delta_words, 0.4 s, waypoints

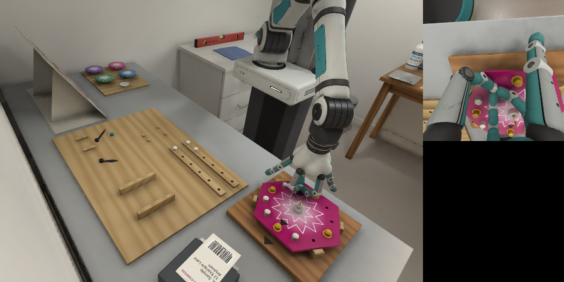R 301 527 504, 0 100 0, -27 0 -96, 10, tips 0 -12 132, 95 -31 143, 7 11 132, -8 10 132, -95 -31 143. Base. Camera 1378, 5 60 80, 100 -8 0

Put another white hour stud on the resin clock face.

R up 4 close 10t500515488i505498497m492488489r509488488l496499497 B500500500
